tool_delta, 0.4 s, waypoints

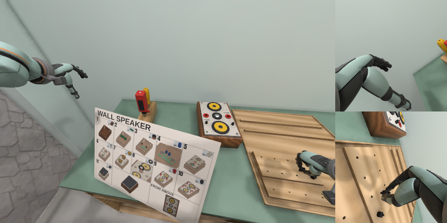R 467 449 178, 33 94 4, -11 0 99, 2, tips 13 28 104, 13 48 106, 6 37 57. L -329 206 388, -1 94 35, 4 35 -94, 81, tips 13 8 104, 18 -86 105, 3 -87 105. Base. Head 9 29. Camera 524, -2 67 75, 100 4 0

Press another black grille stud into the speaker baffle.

R559624418497500490498t500505499i501494498m500500500 L499500501500500500500i500500500m500501500 B500500500
